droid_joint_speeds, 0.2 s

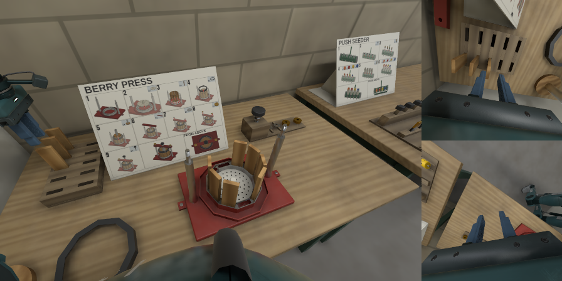R joints 125 67 -110 74 -80 106 -65, 455 -493 284, 0 0 -100, -95 31 0, 33. L joints 120 78 -116 88 97 -93 -58, 423 500 179, 0 -2 -100, -92 -40 1, 27. Torso joints 359. Base. Head 5 43. Camera 112 7 492, 73 6 -68, 8 -100 0

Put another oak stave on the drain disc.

[0.00, 0.00, 0.00, 0.00, 0.00, 0.00, 0.00, 0.70, -0.44, 0.01, -0.10, -0.13, -0.04, 0.49, -0.10, 0.76, 0.000, 0.000, 0.000, 0.00, 0.00, 0.00]
